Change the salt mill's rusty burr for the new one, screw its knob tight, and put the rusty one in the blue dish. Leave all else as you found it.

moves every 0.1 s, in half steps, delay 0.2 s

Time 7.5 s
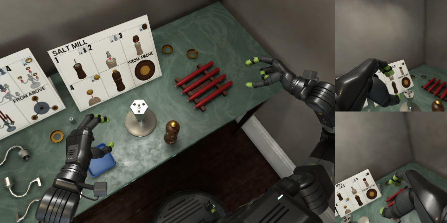C566 R574675363416553511511497599060t515511625i523585625m506587625r490540565l479539558e662708321 L467666308542573554526547416050t515486624i524421625m506420625r490460566l479461560e430707217

R451602501496478508500m500502500 L589522556487524529500t501488498i499506499m500507498r500500499l500499499
R451604491496482508500 L589526556487524529500t500498500i500501500m500501500r500499500l500499500
R450602482496484508500t500499500 L586532553487524529500t500490499i500505500m500505499r500500499
R449600475497486510500e470572440 L585540551486526528500t499503501i500498501m500498501r500500501l501500501
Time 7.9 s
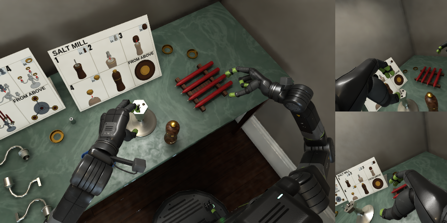C566 R565693365413550496496501600071t515504624i523590625m506590625r490540566l479539560e655727315 L482670318534584543505544410046t515484624i524423625m506423625r490460566l479461559e432700237

R448596466498488511500e468568437 L581550549485526526500
R446592460500492510500e470562433 L574560547483526525500
R443590453499492508500e469554431 L568570542483528525500
R443584450500494507500 L559578536482528523500r500500499
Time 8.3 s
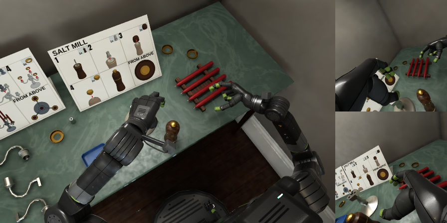C566 R554716359411543485485503599072t515503624i524590625m506590625r490540566l479539560e650741303 L501680329521594527479532407042t515481624i523424626m506424625r490460567l479461560e439696255

R441582447500496507500 L547586530483528520500
R436580443500498507500 L537594523483528520500
R438570446500500507500 L523586515483524517500
R443560450502502506500 L514572509485520513500
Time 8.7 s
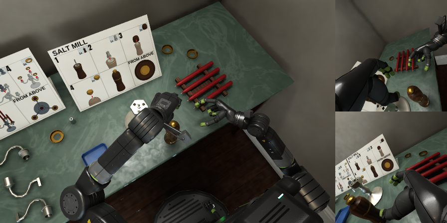C566 R544731351410539482481502598072t515503624i524590625m506590625r490540566l479539560e643751290 L511694335511598514460517410043t515482625i523424626m506424625r490460566l479461560e447696266

R456546460 L506550505489514508500
R470528473501502502500 L503530500494510505500
R480516483 L502520499498506504500
R486512488 L500516497498504504500
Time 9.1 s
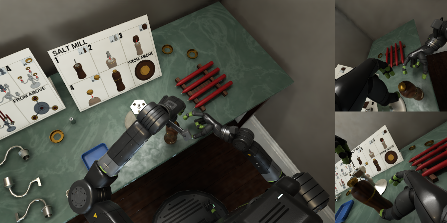C566 R532744341408535483482500598072t515503624i524590625m506590625r490540566l479539560e636757277 L514710337502600502446503416043t515482625i523424626m506424625r490460566l479461560e451700269

R491508492 L499510498
L499504498
hold
hold
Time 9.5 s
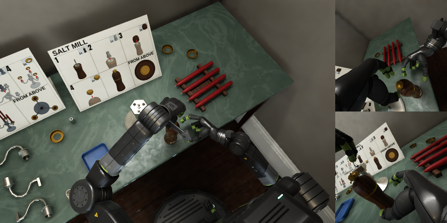C566 R529746339408535483482500598072t515503624i524590625m506590625r490540566l479539560e633759274 L515713337500600500443500418043t515482625i523424626m506424625r490460566l479461560e452701269

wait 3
R499496498 L499496498
hold
hold
L499498498
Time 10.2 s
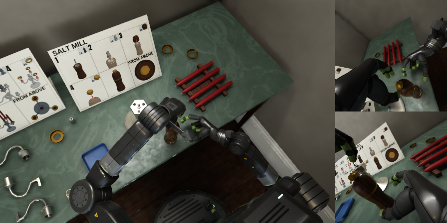C566 R529746339408535483482500598072t515503624i524590625m506590625r490540566l479539560e633759274 L515713337500600500443500418043t515482625i523424626m506424625r490460566l479461560e452701269

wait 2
R493500498 L499504498
R482504496 L499516498
R470508493e467512489 L500528497
R461510491501500502500e459514488 L500536497499502498500
R456508488 L500534497
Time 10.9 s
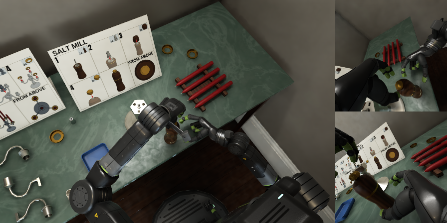C566 R528747339408535483482500598072t515503624i524590625m506590625r490540566l479539560e631759274 L514714337500600500443500418043t515482625i523424626m506424625r490460566l479461560e451702269

R456510490 L500528497
R461508491 L500516497
R472506493
R485502493
